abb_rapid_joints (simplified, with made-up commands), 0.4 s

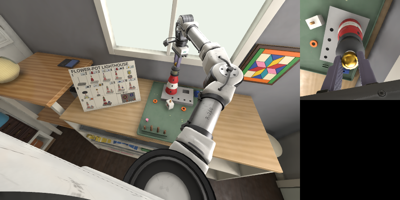R joints 23 99 -86 57 -84 98 -91, 894 66 282, 0 0 -100, 82 58 0, 25. Torso joints 671. Base. Camera 242 24 697, 60 20 -78, 32 -95 0
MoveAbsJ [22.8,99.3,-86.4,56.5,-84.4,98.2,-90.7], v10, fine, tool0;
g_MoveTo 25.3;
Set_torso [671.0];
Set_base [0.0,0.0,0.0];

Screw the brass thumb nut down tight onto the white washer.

MoveAbsJ [22.9,100.0,-87.7,56.8,-83.1,97.2,-41.5], v20, fine, tool0;
g_MoveTo 0.3;
